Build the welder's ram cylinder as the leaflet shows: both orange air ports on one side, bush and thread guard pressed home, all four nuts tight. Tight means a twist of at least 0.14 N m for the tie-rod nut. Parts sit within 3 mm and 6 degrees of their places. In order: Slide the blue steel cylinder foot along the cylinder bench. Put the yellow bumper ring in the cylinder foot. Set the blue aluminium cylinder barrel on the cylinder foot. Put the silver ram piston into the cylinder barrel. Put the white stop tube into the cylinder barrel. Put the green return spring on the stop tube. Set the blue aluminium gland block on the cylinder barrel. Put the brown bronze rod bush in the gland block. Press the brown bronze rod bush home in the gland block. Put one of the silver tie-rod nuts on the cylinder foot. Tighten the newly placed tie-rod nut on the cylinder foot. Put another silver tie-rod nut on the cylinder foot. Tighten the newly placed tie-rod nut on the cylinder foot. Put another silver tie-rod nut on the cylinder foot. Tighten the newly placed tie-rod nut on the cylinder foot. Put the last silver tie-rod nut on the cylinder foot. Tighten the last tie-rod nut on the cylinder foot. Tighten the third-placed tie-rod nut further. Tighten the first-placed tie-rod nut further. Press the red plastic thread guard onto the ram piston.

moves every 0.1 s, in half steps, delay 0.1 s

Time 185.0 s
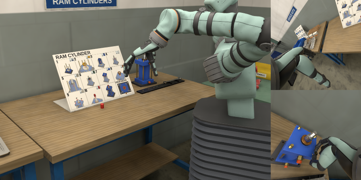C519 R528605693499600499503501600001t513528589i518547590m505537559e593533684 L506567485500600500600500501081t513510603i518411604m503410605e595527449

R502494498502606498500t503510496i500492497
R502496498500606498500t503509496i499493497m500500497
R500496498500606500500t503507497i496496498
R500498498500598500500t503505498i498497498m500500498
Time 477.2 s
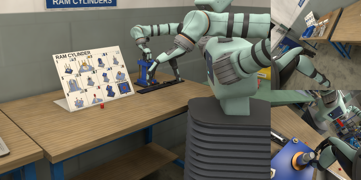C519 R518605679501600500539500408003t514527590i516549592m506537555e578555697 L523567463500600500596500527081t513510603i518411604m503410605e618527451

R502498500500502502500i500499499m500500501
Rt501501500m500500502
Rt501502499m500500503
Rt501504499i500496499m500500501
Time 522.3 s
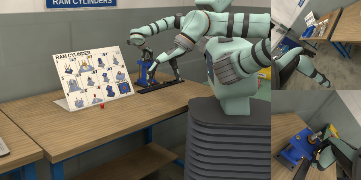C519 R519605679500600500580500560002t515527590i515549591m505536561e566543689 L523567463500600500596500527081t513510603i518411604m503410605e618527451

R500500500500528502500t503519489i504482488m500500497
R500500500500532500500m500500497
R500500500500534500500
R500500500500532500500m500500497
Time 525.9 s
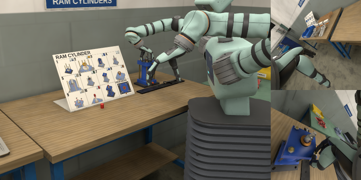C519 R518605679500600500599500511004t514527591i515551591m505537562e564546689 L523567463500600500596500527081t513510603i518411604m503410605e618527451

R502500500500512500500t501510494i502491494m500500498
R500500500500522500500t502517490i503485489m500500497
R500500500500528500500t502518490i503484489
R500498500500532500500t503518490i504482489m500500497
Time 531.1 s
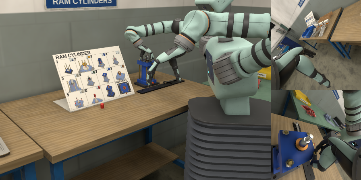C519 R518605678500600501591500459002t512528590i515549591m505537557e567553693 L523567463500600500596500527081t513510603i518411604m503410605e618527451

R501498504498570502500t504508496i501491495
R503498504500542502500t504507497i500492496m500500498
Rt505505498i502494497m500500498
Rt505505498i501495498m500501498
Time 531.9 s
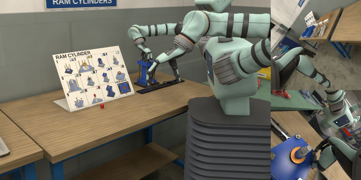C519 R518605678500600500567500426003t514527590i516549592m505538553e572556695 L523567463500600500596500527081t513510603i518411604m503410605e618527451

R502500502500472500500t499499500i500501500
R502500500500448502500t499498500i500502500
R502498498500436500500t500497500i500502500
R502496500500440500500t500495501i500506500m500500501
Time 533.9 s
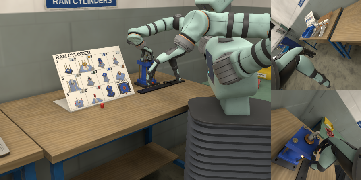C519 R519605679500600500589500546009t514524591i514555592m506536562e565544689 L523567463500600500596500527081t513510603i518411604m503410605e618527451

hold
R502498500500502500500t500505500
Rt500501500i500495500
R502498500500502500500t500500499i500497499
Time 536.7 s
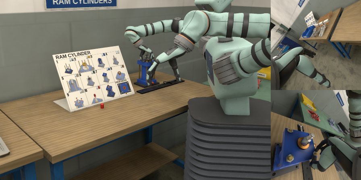C519 R518605679500600500599500488008t513524590i515554592m506536554e565549690 L523567463500600500596500527081t513510603i518411604m503410605e618527451

Ri499500499m500500505
Rm500500505
Rm500500504
R502498498t501500500
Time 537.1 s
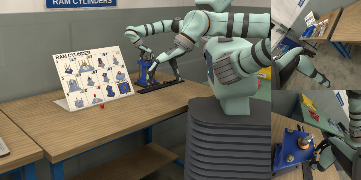C519 R518605679500600500599500488009t514524590i515554591m506536560e565549690 L523567463500600500596500527081t513510603i518411604m503410605e618527451

R502498500500494500500
R502498500500468500500
R502498500500442500500
R502498500500424500500
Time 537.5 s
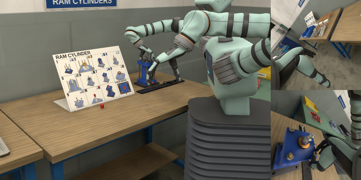C519 R518605679500600500600500505009t514524590i515555591m506536562e564547689 L523567463500600500596500527081t513510603i518411604m503410605e618527451

R504496499500414500500
R504496499500412502500
R502496502500414502500m500501501
R502498502500420500500
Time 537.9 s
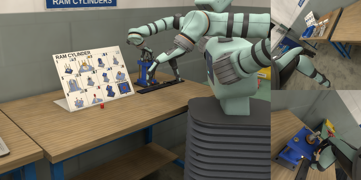C519 R519605679500600500576501565008t514524590i515554591m506536562e567542690 L523567463500600500596500527081t513510603i518411604m503410605e618527451

R502498500500432500500
R502496500500460500500
hold
R502498500500498500500
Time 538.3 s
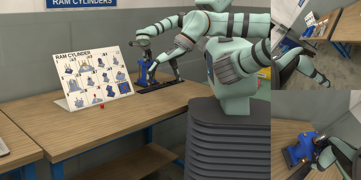C519 R519605679500600500544500590009t514524590i515554591m506537563e571541691 L523567463500600500596500527081t513510603i518411604m503410605e618527451

hold
Rt500502500i500498500
R502498502500502500500t500504500i500496500
hold
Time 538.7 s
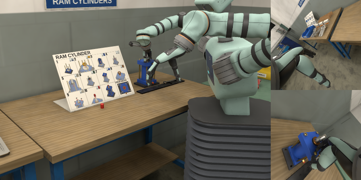C519 R519605679500600500544500590007t514525590i515553591m506537563e571541691 L523567463500600500596500527081t513510603i518411604m503410605e618527451

Rt500503500i500496500
R502496500500506500500t500502500
R502496500500532500500t501504497i501494497m500500499
R502498498500558500500t502512493i503488492m500500497
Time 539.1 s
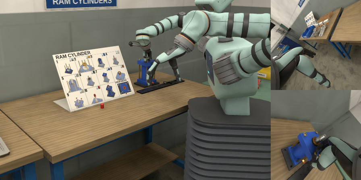C519 R519605679500600500553500585003t514528590i515550592m506537562e570541690 L523567463500600500596500527081t513510603i518411604m503410605e618527451

R502498498500576500500t502515491i503484490
R500498498500584500500t502514493i503486491m500500497
R500498498500588500500i502485492m500500497
R500498498500588502500i502486492
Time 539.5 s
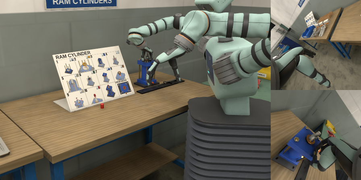C519 R519605679500600500593500538002t512528590i515550591m506537559e564544689 L523567463500600500596500527081t513510603i518411604m503410605e618527451

R500498500500588502500t505512494i502488493m500500497
R500498502500588500500t505510495i502490495
R499500504500582500500t505508496i501491495m500500497
R501500504500570500500t505507497i498492496
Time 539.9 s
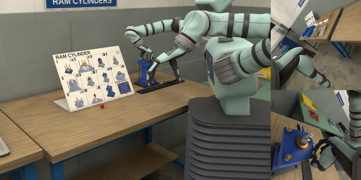C519 R518605678500600500596500474002t511529590i517550592m506537556e565550691 L523567463500600500596500527081t513510603i518411604m503410605e618527451

R501500504500542500500t506506497i500493496m500500498
Rt505505498i500495497m500501498
Rt505504498
Rt505503499i500496498
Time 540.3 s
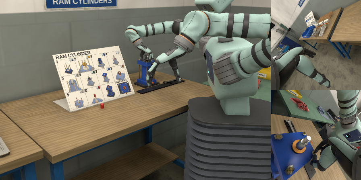C519 R518605678500600500590500456002t513529590i515549591m506538553e566552692 L523567463500600500596500527081t513510603i518411604m503410605e618527451

Rt503502499i500497499
R505498507t501501500i500499500
R505500507500498502500t499500500i500501500
R505500505500488502500t500499500
R505498505500478500500t500498500i500502500
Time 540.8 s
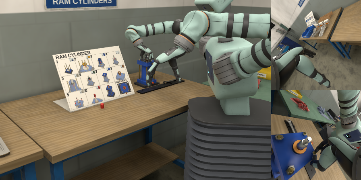C519 R518605678500600500591500460004t512528590i515550592m506538553e567551692 L523567463500600500596500527081t513510603i518411604m503410605e618527451

R503498504500484500500t500497500i500502500
R502498500500494500500t500495500i499505500m500499502
R502498500t501495500i499506499m500499505
Rt502497501i500504500m500498506
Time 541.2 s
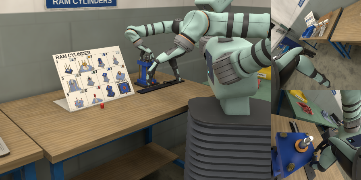C519 R518605679500600500594500466010t512523590i514555591m506537555e566551692 L523567463500600500596500527081t513510603i518411604m503410605e618527451

Rt502500500i500501500m500499506
Rm500500505
hold
R502496500500484500500t500501500i500499500
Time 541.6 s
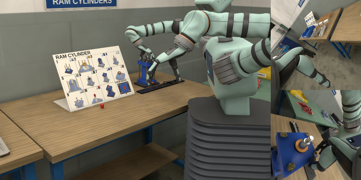C519 R518605679500600500594500466011t514523590i515556591m506536561e566551692 L523567463500600500596500527081t513510603i518411604m503410605e618527451

R502496500500458500500t501505499i501496499m500500499
R502498500500444500500t500501500i500499500m499500501
R502498498500440500500t500503499i500497499m499500500
R502498498500456500500t500499501i499501501m500500501
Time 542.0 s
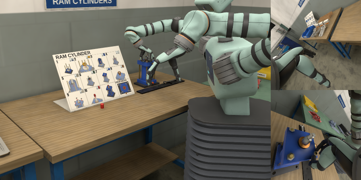C519 R518605679500600500600500504007t514525590i515554591m505536562e564547690 L523567463500600500596500527081t513510603i518411604m503410605e618527451

R502498500500482500500
hold
Rt500499500
Rt500501500i500500501
Rt500505500i500495500
hold
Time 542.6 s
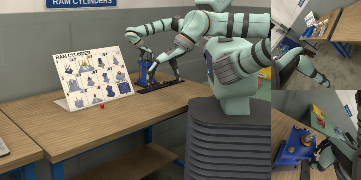C519 R518605679500600500599500512008t514525590i515554592m506536562e564546689 L523567463500600500596500527081t513510603i518411604m503410605e618527451

hold
Rt500497500i500499500
R502498500500502502500t501505496i501493496m500500499
Rt502513492i503486492m500500497
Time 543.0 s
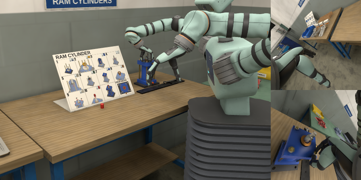C519 R518605679500600500599500511003t514527590i515550591m506536562e564546689 L523567463500600500596500527081t513510603i518411604m503410605e618527451

R502498500500508500500t503518489i504482488
R500498500500518500500m500500497
R500500500500526500500t503518490i504481488m500500497
R500500500500530500500
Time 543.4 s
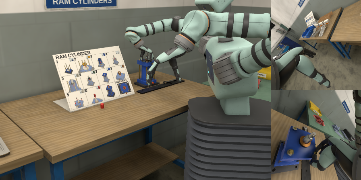C519 R518605679500600500600500499002t514529590i516550591m506537558e564547690 L523567463500600500596500527081t513510603i518411604m503410605e618527451

R500500500500532500500i504481487m500500497
R500500500500534500500t504518489
R500500498500534500500
R500500498500534500500m500500498
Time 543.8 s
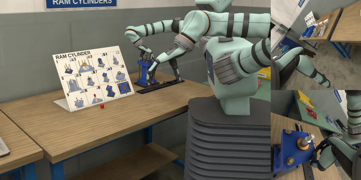C519 R518605679500600500597500475002t513529590i516550592m506537555e565550691 L523567463500600500596500527081t513510603i518411604m503410605e618527451

R500500498500532500500
R500500498500530500500
R500500498500522500500m500501499
hold
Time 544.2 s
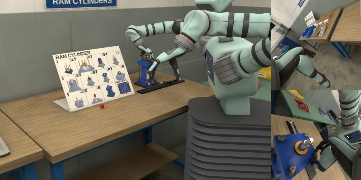C519 R518605679500600500590500456003t510528590i516550592m506537554e567552692 L523567463500600500596500527081t513510603i518411604m503410605e618527451

hold
R499498496t506514493i502486492
R499496496t502504498i501495498
Rt500499500i500501500
Rt499498500i499502500
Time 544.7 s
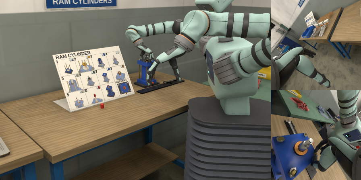C519 R518605679500600500589500455003t511528590i517550592m506537553e567552692 L523567463500600500596500527081t513510603i518411604m503410605e618527451

Rt499497500i499502500
Rt499497500i499503500
Rt500497500i500503500
hold
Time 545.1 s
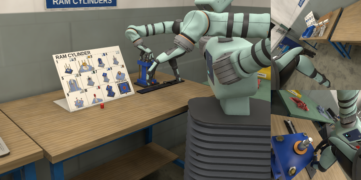C519 R518605679500600500589500455007t510525590i515553592m506537553e567552692 L523567463500600500596500527081t513510603i518411604m503410605e618527451

Rt502499500i500502499m500499504
Rt503500500m500500505
R502498500500494500500t503500501i499500500m500500505
R502498500500474500500t503500500m500500505
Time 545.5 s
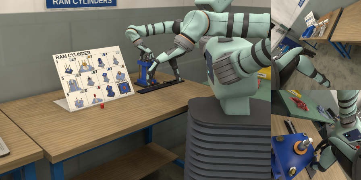C519 R518605679500600500589500455009t512524590i515555591m506537557e567552692 L523567463500600500596500527081t513510603i518411604m503410605e618527451

R502498500500452500500t502500500m500499504
R504498497500442500500
R504498497500444500500
R502498500500464500500
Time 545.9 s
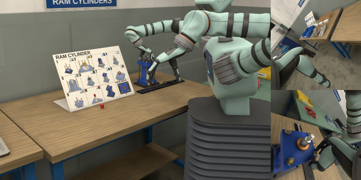C519 R518605679500600500599500490009t514524590i515555592m506536561e564548690 L523567463500600500596500527081t513510603i518411604m503410605e618527451

hold
hold
hold
hold
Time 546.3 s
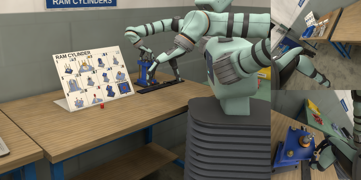C519 R518605679500600500600500500009t514524590i515555592m506536562e564547690 L523567463500600500596500527081t513510603i518411604m503410605e618527451

Rt500504500i500495500m500501501
hold
R502498500500502500500t500504500i500495500
Ri500495500
Rt501500499i501497499
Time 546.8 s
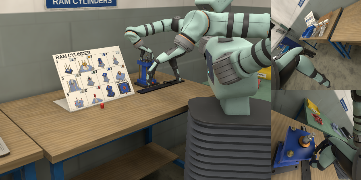C519 R518605679500600500600500499003t514527591i515550592m506537563e564547690 L523567463500600500596500527081t513510603i518411604m503410605e618527451

R502500500500504502500t501508495i502490494m500500498
R500500500500512502500t502515491i503485489m500500497
R500500502500522500500t502517490i504483488
R500500500500528500500t503519489i504481487m500500497
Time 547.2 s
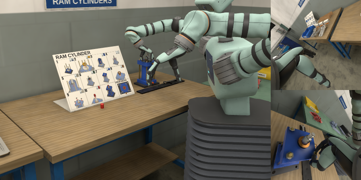C519 R519605679500600500600500490002t514528590i516549591m506537560e564548690 L523567463500600500596500527081t513510603i518411604m503410605e618527451

R500500502500532500500m500500497
R500500500500534500500
R500500500500534500500m500500497
R500500500500534500500
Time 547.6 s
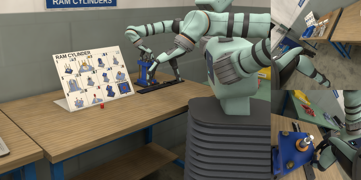C519 R518605679500600500594500467003t512528590i516550592m506537557e566551692 L523567463500600500596500527081t513510603i518411604m503410605e618527451

R500500498500534500500
R500502498500530500500m500500498
R500502498498526500500
R500500498498518500500
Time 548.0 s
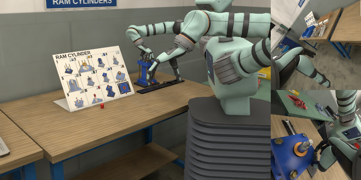C519 R519605679499600500585501447003t509528590i516550592m506537554e568553693 L524567463500600500596500527081t513510603i518411604m503410605e618527451

Rt509520488m500501498
hold
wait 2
R497498496t505511495i501489494
R497496496500500500500t499500500i500499500
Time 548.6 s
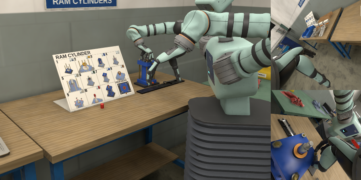C519 R519605679499600500583500444003t509528590i516550592m506538553e569553693 L523567463500600500596500527081t513510603i518411604m503410605e618527451

Rt500499500i500501500
Rt499498500i501502500
Rt500497500i501502500
Rt500496500i500503500
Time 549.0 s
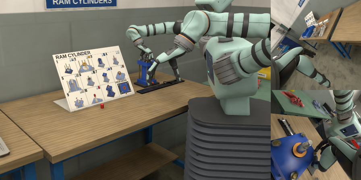C519 R518605679499600500583500445005t509527590i516552592m506538553e568553693 L523567463500600500596500527081t513510603i518411604m503410605e618527451

Ri500503500
Ri500503499
Ri500501500
Rt501500500i499501500m500499503
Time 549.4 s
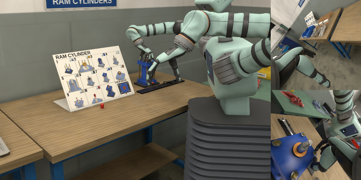C519 R518605679499600500583500445010t509524590i516555592m506538553e568553693 L523567463500600500596500527081t513510603i518411604m503410605e618527451

R502496500t503498500i499502500m500500505
R502484500t504498500m500500506
R502470500i499501499m500500505
R504456499t502500501m500499504
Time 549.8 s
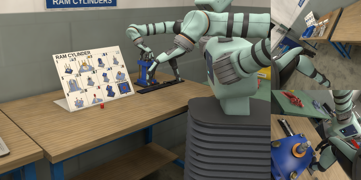C519 R518602679499600500583500444012t513522590i515557592m506538558e569552693 L523567463500600500596500527081t513510603i518411604m503410605e618527451

R504444499500498500500i499500500m499499504
R503438506500490500500t501500500
R502440516500476498500t501500500
R504462534502454500500e482434470
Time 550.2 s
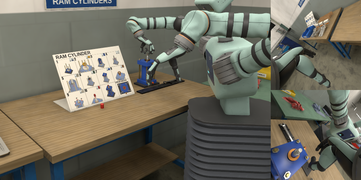C519 R518589681500600499588500452012t514522591i514557592m505536562e568544691 L523567463500600500596500527081t513510603i518411604m503410605e618527451

R506486550502434500500
R508494558502426500500
R508498558502424500500
R509502553502424500500
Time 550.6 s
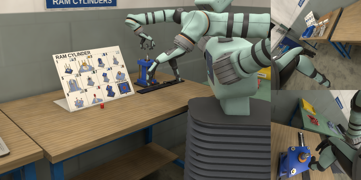C519 R519588693499600499600501503012t514522591i514557592m505536562e567534686 L523567463500600500596500527081t513510603i518411604m503410605e618527451

R508506549502424500500
R505516540502424500500
R504524532502424500500
R505530520500432500500
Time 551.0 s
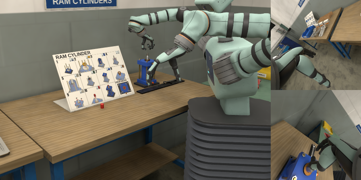C519 R520592702500600500582500557012t514522591i514557592m505536562e573533689 L523567463500600500596500527081t513510603i518411604m503410605e618527451

R503530510500442500500
R503524506500458502500
R502516502500472502500
R502506500
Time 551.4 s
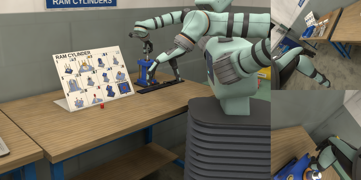C519 R520597703500600500558500581012t514522591i514557592m505536562e579536692 L523567463500600500596500527081t513510603i518411604m503410605e618527451

R502500498500496500500
hold
hold
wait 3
R502498500500506500500
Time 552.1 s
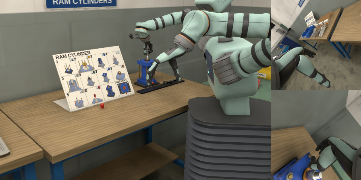C519 R520598703500600500557500582012t514522591i514557592m505536562e579536692 L523567463500600500596500527081t513510603i518411604m503410605e618527451

R502500500500514500500
R502500500500520500500
R502500500500526500500
R502502500500532500500
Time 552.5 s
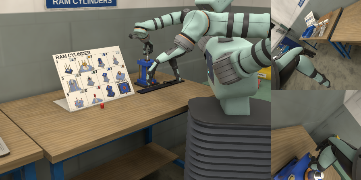C519 R520598703500600499566500575012t514522591i514557592m505536562e576536691 L523567463500600500596500527081t513510603i518411604m503410605e618527451

R502502500500536502500
R502502498500536502500
R502504498500536500500
R502504500500536500500
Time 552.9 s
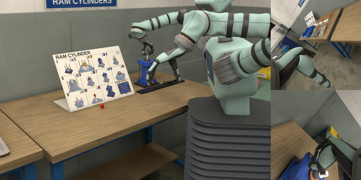C519 R520600703499600500584501554012t514522591i514557592m505536562e571537690 L523567463500600500596500527081t513510603i518411604m503410605e618527451

R502502500500536500500
R502502498500536500500
R504504499500534500500
R504502499500530500500
